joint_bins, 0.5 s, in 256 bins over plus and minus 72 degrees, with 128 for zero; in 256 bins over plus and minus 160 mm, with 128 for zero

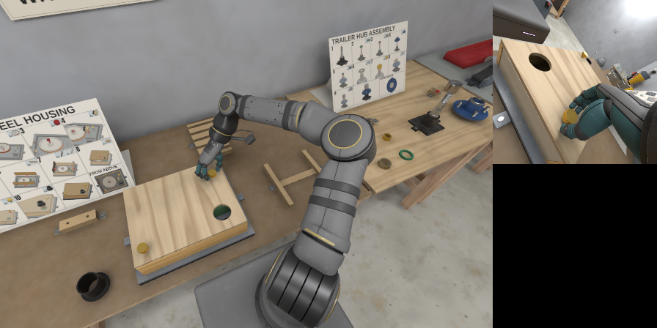R joints 57 60 74 94 -21 71 -93, 450 40 901, 1 0 -100, -32 95 0, 30, tips 12 18 104, 18 61 105, 3 60 105. Torso joints 516. Base. Camera 9 127 1483, 57 -26 -78, -41 -91 0

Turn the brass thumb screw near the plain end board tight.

95 136 125 103 100 178 59 97 128 128 128 128 128 128 128 128 128 128 128 128 128
